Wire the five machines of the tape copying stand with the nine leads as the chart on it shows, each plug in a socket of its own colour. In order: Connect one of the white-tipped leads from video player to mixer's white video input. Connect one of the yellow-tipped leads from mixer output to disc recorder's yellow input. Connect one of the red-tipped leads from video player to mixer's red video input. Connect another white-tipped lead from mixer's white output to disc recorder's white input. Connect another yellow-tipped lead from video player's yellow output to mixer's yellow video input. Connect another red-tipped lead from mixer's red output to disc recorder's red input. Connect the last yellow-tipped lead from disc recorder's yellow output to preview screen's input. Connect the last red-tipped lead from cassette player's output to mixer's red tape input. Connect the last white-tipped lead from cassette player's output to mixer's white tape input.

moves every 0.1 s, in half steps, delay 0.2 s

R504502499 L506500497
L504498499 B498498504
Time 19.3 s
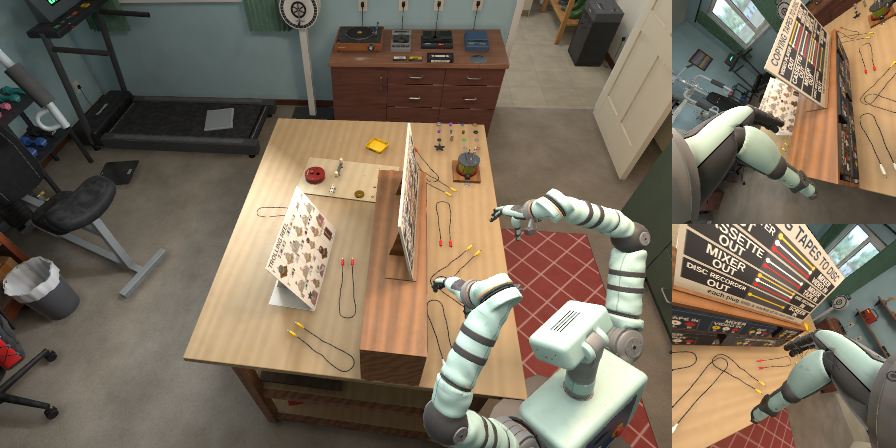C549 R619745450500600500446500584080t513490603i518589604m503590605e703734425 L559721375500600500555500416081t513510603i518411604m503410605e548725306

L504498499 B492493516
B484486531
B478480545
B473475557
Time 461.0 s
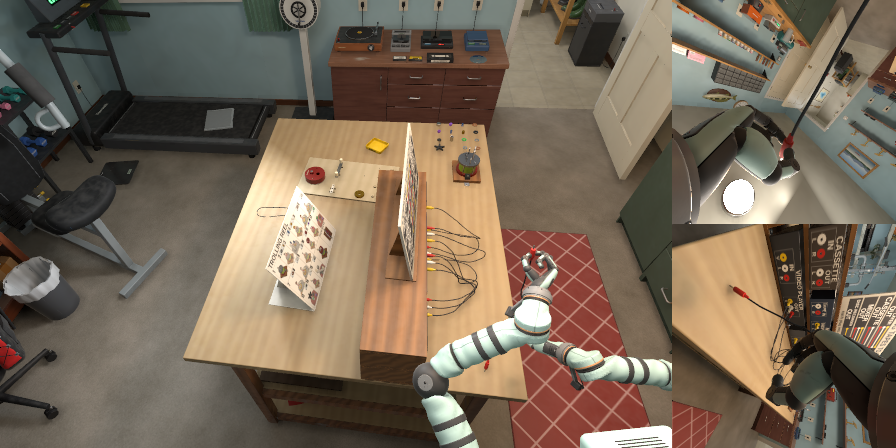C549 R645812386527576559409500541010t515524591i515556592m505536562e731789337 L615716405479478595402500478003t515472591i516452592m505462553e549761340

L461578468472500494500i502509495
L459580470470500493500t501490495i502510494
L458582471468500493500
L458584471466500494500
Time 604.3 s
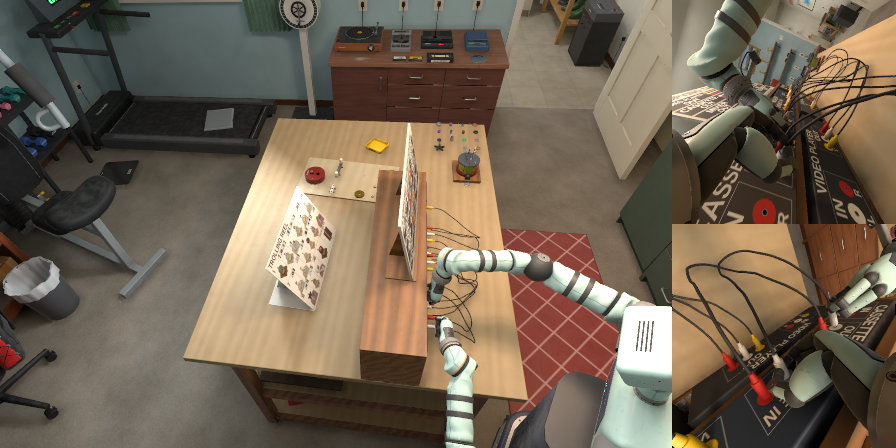C549 R564811434470582549486547413001t518530589i516549592m505538553e652775432 L566811402471582550484547413000t515470591i516455592m506464562e570799289

Lt501488494i502511493
Li502510494m500500497
Lm500500497
hold
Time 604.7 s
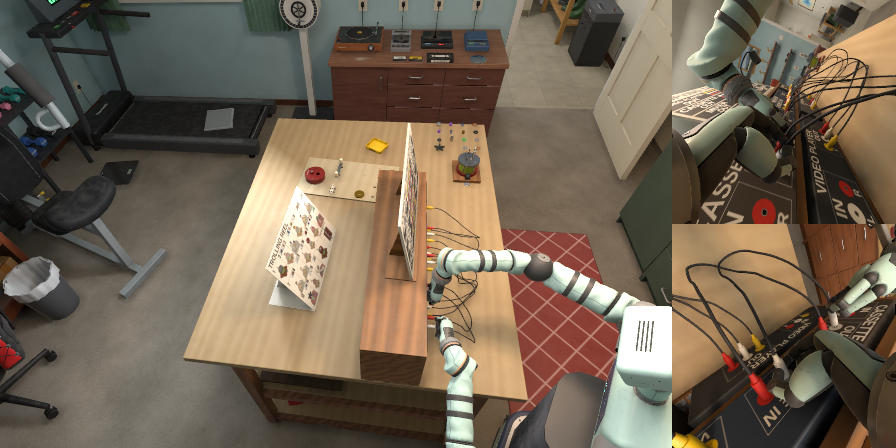C549 R564811434470582549486547413001t518530589i516549592m505538553e652775432 L566811402471582550484547413000t515469590i516456591m506464560e570799289

Lm500500497
Lt501494497i501507496
L499504501t500496498i500505498m500500497
L494504503
L491504503t500495498i501505497m500500498
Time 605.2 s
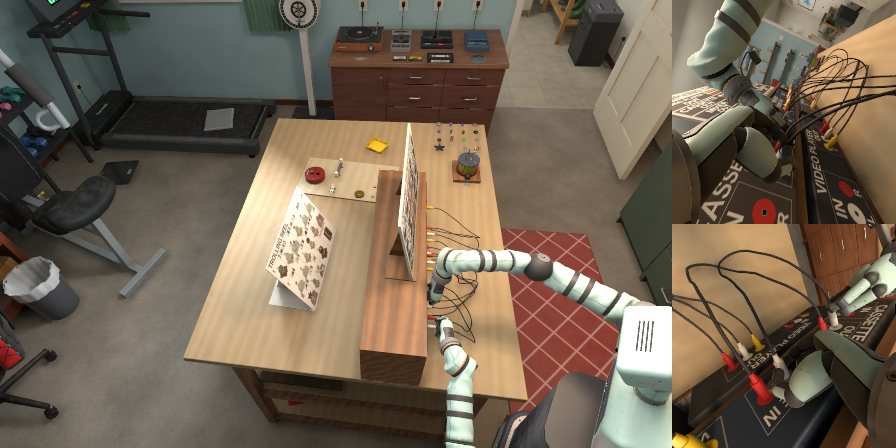C549 R564811434470582549486547413001t518530589i516549592m505538553e652775432 L566811402471582550484547413000t515469590i516456591m506463556e570799289

L489506503t500493497i501506496m500499498
L486506503t500492497i502507496
L486506503t500491496i502509495
L489506503i501510494
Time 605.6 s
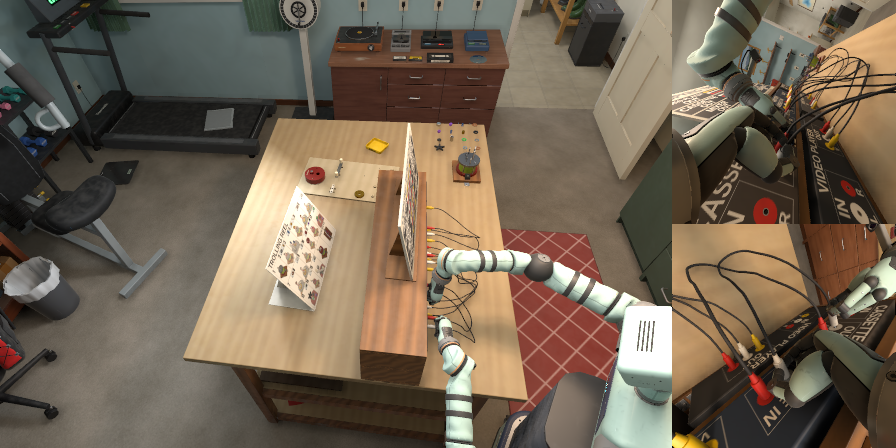C549 R564811434470582549486547413001t518530589i516549592m505538553e652775432 L565811403471582550483547413000t516469590i516456592m506463553e570799289

L489506503t499489495
L489506503i501511493
L490506501
hold
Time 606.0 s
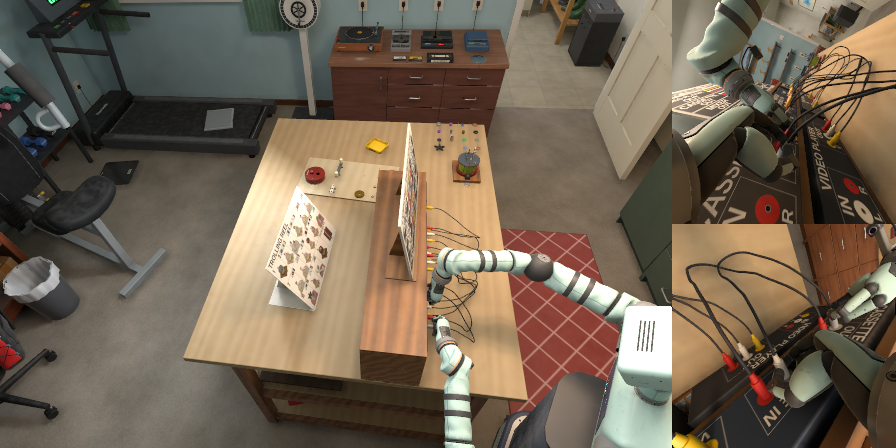C549 R564811434470582549487547413001t518530589i516549592m505538553e652775432 L563811403472582550483547413000t516469590i516456591m506462552e570798290

hold
Rt500510495i502489494 Lt499491496i501509495m500500501
R501502501t501500500i500499500 L494506500t499498499i500501498m500501504
R504502501t500499500i500501500 L497506500t498505501i499492500m500502507
R507504501t499498500i499501500 L500506500t498508502i498489500m500500505
R513500499t499498500i499502500 L504502499t498508502i498489502m499500505
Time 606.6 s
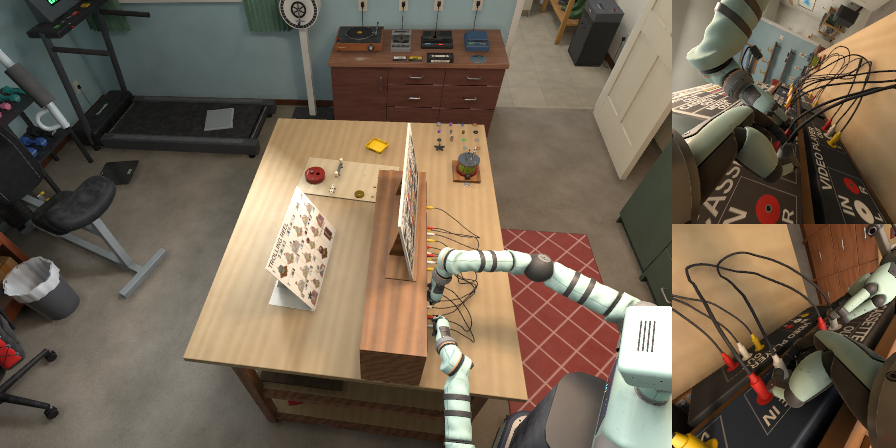C549 R564811434469582549486547413001t519530589i516549593m505538553e652775432 L563811403471582550483547413000t516469589i516455591m506463554e570798290

R517496495t499497500i499502500 L510496496t499504500i498490503m499499504
R523488489t498494501i499506499m500499503 L521488490i499497501m500500503
R530476488t497496501i499504499m500500505 L531478483i500501500
R537470489m500500505 L537474475
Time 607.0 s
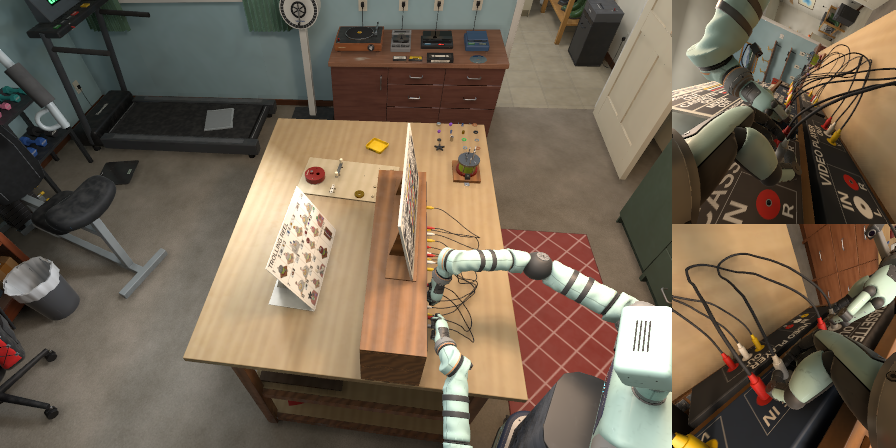C549 R564811434470582549486547413005t518527590i515552593m505538553e653775434 L563811402471582550484547413011t514477591i515444592m505464561e569798289

R545470492499500501500t498500500m500500505 L539474468
R555474496494502503500m500499504 L539476459497502503500
R564478499491506506500m500499503 L536480451494504506500
R568484495487508513500 L526484447489506511500
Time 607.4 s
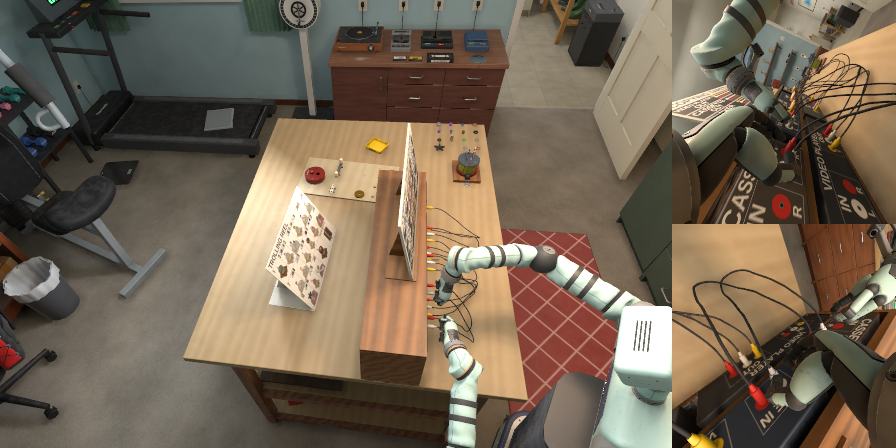C549 R571804431469582549486547413011t515523590i514556592m505537559e659773439 L569805397471582550484547413010t514477590i515445592m505464562e569796285

R571488492484512518500m500500501 L516486445484508515500
R571492489481514521500e559514532 L509490444483512520500
R569494488479514524500 L501494443481514524500
R569496488480516525500 L496496442480516525500
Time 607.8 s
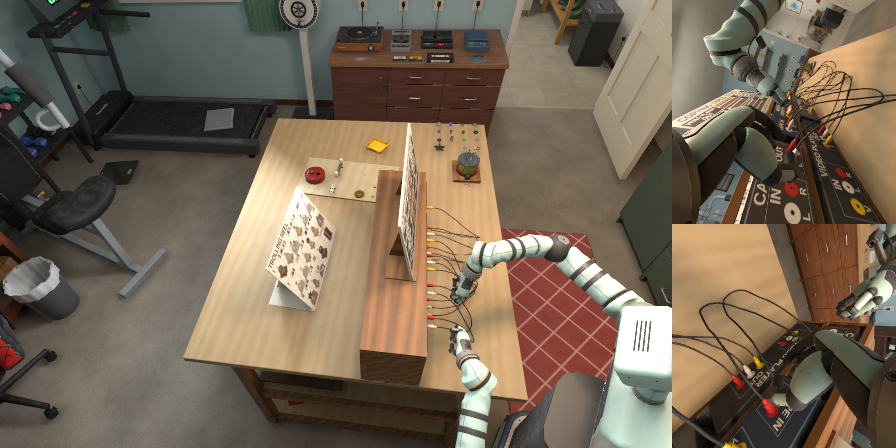C549 R585800430464582545476538411010t515523590i514556592m505536562e675774450 L573801385466582546477540411010t514477590i515445592m505464562e568789275

R569496488481518527500 L496496442481516527500
R571498487483518528500 L496494442484518530500
R569496488486518528500 L498494443484518530500
R562496489487518524500 L498496449487516527500
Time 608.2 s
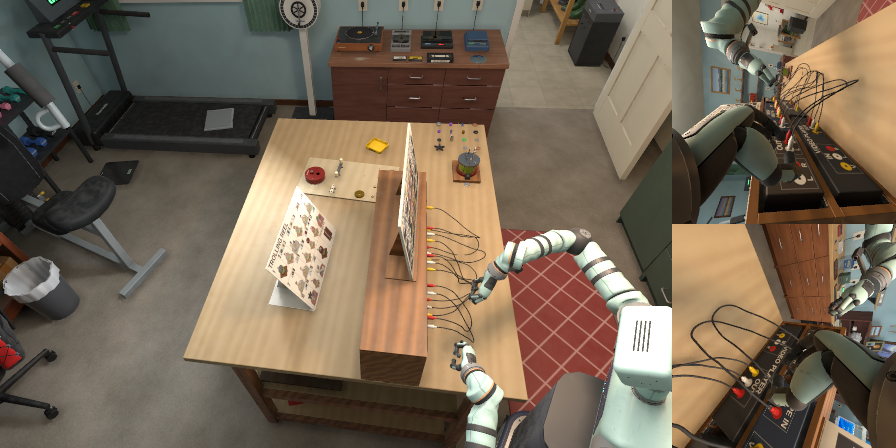C549 R599799426453579539459520411010t515523590i514556592m505536562e696777457 L571800371455580539461522411010t514477590i515445592m505464562e570779264

R552498493490516521500 L496498456490514524500
R537500498493510515500 L497498469491512517500
R524502499496506510500 L502500482494508511500
L504502493
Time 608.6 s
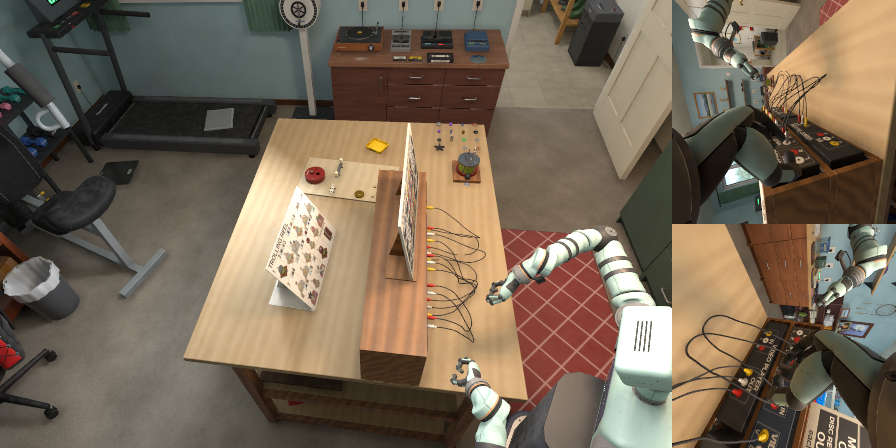C549 R612797423444573539445503416010t515523590i514556592m505536562e716776457 L570798359444573539447505415010t514477590i515445592m505464562e575772252

hold
R506502503
L506500503
hold
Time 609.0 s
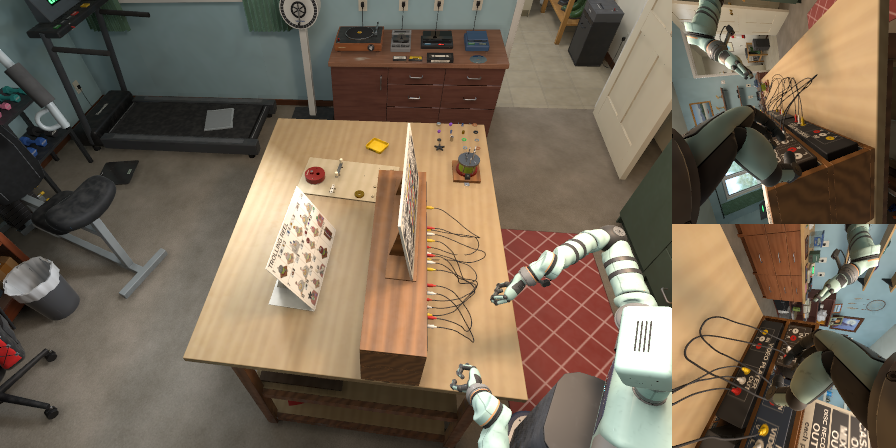C549 R614797423442571540443500418010t515523590i514556592m505536562e720776457 L569798357442571540444500417010t514477590i515445592m505464562e576771249

hold
R507502504
R508504506 L508500503
R508504506
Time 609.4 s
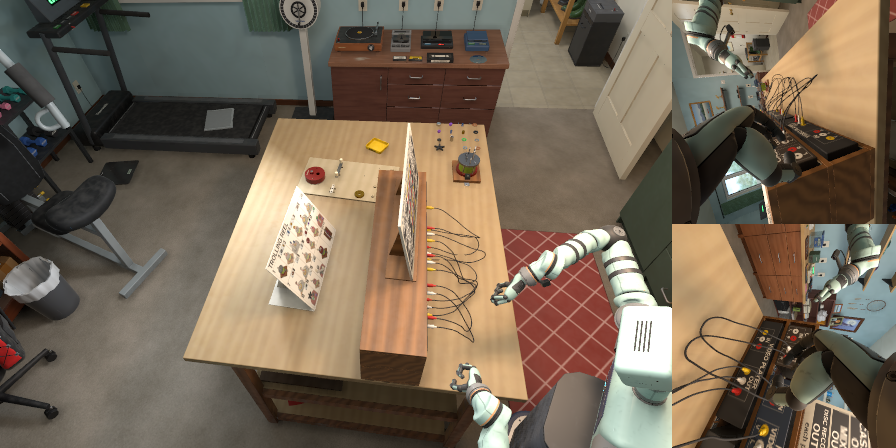C549 R614797423442571540443500418010t515523590i514556592m505536562e720775457 L569798357442571539444500417010t514477590i515445592m505464562e576770249

hold
hold
hold
hold
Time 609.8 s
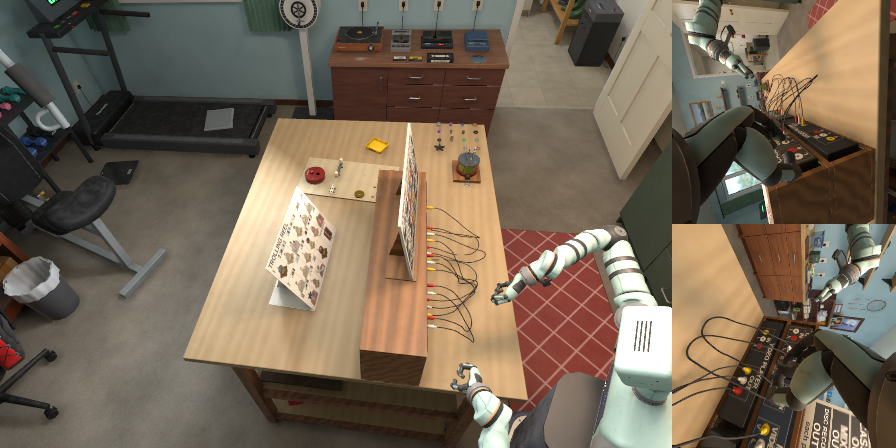C549 R615798423442571540443500418010t515523590i514556592m505536562e721775457 L569798357442571540444500417010t514477590i515445592m505464562e576770250

hold
hold
hold
hold
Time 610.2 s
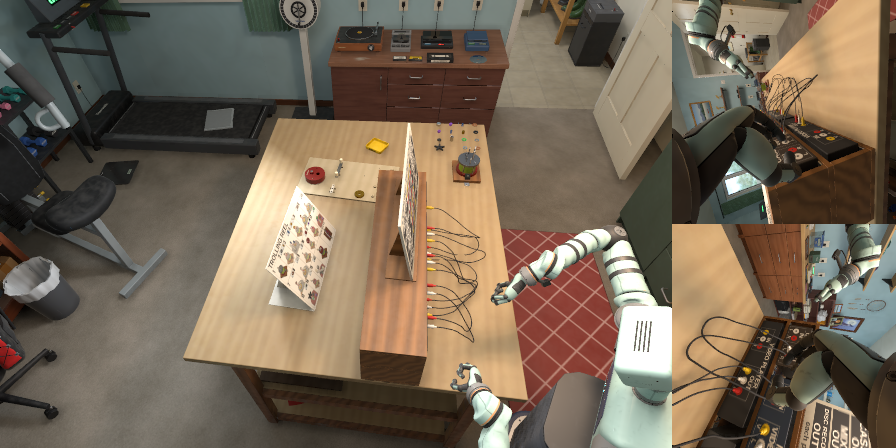C549 R615798423442571540443500418010t515523590i514556592m505536562e721775457 L569798357442571539444500417010t514477590i515445592m505464562e576770250

hold
hold
hold
hold
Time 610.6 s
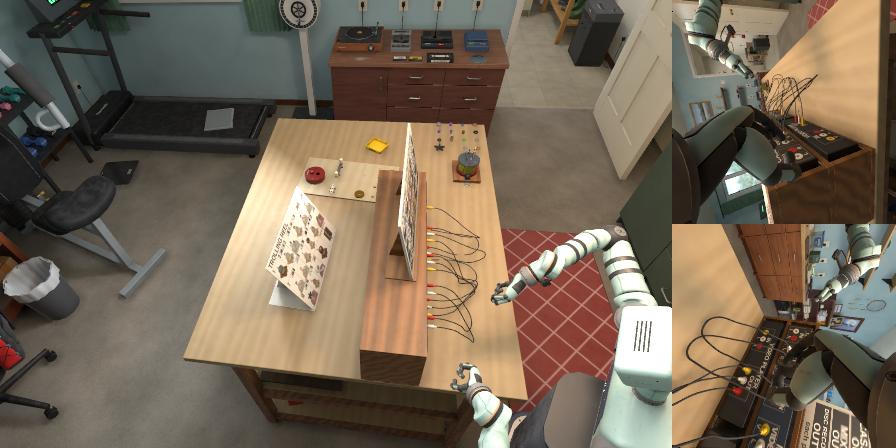C549 R615798423442571540443500418010t515523590i514556592m505536562e721775457 L569798357442571539444500417010t514477590i515445592m505464562e576770250

done
